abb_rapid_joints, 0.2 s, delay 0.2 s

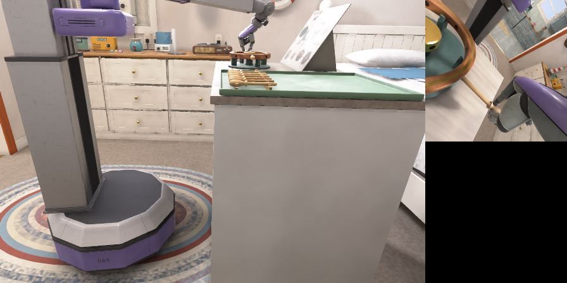R joints -18 84 306 24 -105 -154, 718 294 922, 17 20 -96, -97 18 -14, 0, tips 15 37 122, 16 62 122, 7 33 70, -8 29 65, -17 31 58. Torso joints 712. Base. Camera 332 -1190 1020, 13 91 -39, 99 -13 2
MoveAbsJ [-18.4,84.4,305.5,24.3,-104.6,-154.2], vmax, fine, tool0;
g_MoveTo 0.0;
Set_thumb [15.3,37.5,121.8];
Set_index [15.8,61.5,122.1];
Set_middle [6.6,32.7,69.9];
Set_ring [-8.1,29.0,64.8];
Set_little [-17.2,31.1,57.8];
Set_torso [712.0];
Set_base [0.0,0.0,0.0];

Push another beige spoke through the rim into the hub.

MoveAbsJ [-15.7,84.2,287.7,23.3,-105.5,-156.7], vmax, fine, tool0;
g_MoveTo 0.2;
Set_thumb [17.9,53.2,115.0];
Set_index [17.9,49.5,119.3];
Set_middle [6.6,32.8,69.7];
Set_ring [-8.6,29.2,63.0];
Set_little [-16.3,31.2,59.7];
Set_base [-0.1,-0.1,0.0];
